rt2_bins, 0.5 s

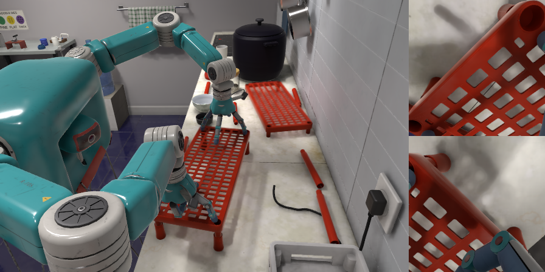R 388 -164 89, 11 -2 -99, -96 26 -11, 126, tips 0 -73 118, -17 0 79, 0 74 122, -99 0 106. L 496 219 99, 0 1 -100, 96 -27 0, 126, tips 0 74 121, 94 0 110, 0 -75 122, -97 0 108. Base. Camera 472 -683 637, -4 85 -53, 100 1 -6

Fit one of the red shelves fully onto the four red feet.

0 127 128 141 132 138 128 0 128 128 128 128 128 128 128 128 128 128 128 128 128 128 128 128 128 128 0 128 128 128 128 128 128 128 128 128 128 128 128 128 128 128
